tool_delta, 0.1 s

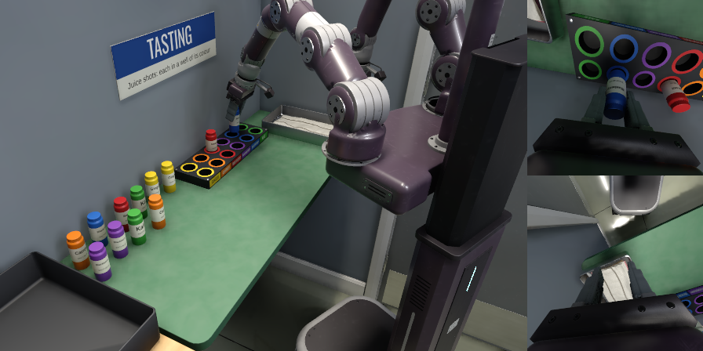R 296 556 1278, 0 100 0, -67 0 -74, 44. L -91 601 1311, -30 94 16, -46 0 -89, 34. Base. Camera 706, 1 54 84, 100 -2 0

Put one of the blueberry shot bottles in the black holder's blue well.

R500500500 L495501510500499500497 B500500500
